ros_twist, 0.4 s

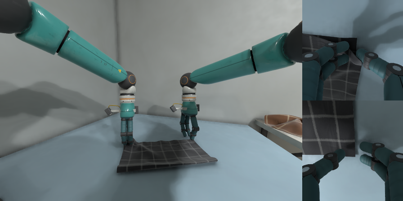R 596 -213 -13, -12 -1 -99, 99 5 -12, 23, tips 0 -21 146, 12 19 147, -12 19 147. L 574 49 -12, -12 -1 -99, 99 4 -12, 11, tips 0 14 145, 12 -14 146, -12 -13 146. Base. Head -5 8. Camera 194 -8 197, 99 -9 -14, -9 -100 0

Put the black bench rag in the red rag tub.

right_twist: {linear: {x: 0.011, y: 0.000, z: 0.001}, angular: {x: 0.02, y: -0.06, z: 0.00}}
right_gripper: {position: 0.023}
right_thumb: {thumb_x: 0.000, thumb_y: 0.000, thumb_z: 0.000}
right_index: {index_x: 0.000, index_y: 0.000, index_z: 0.000}
right_middle: {middle_x: 0.000, middle_y: 0.000, middle_z: 0.000}
left_twist: {linear: {x: 0.010, y: -0.001, z: 0.001}, angular: {x: -0.01, y: -0.07, z: 0.00}}
left_gripper: {position: 0.010}
left_thumb: {thumb_x: 0.000, thumb_y: 0.000, thumb_z: 0.000}
left_index: {index_x: 0.000, index_y: 0.000, index_z: 0.000}
left_middle: {middle_x: 0.000, middle_y: 0.000, middle_z: 0.000}
cmd_vel: {linear: {x: 0.000, y: 0.000}, angular: {z: 0.000}}
head: {pan: 0.00, tilt: 0.00}
